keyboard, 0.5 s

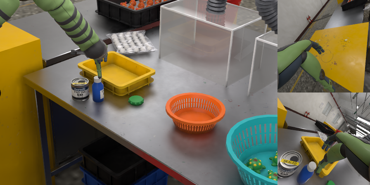R -145 841 1680, 5 93 37, 11 -38 92, 73, tips 15 -3 144, 23 85 144, 6 85 144. L -831 701 1778, 0 100 0, -1 0 -100, 118, tips 15 27 141, 23 -110 144, 6 -110 144. Camera 1738, 0 50 87, 100 -1 0

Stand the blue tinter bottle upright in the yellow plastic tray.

R> a7 s7 q1
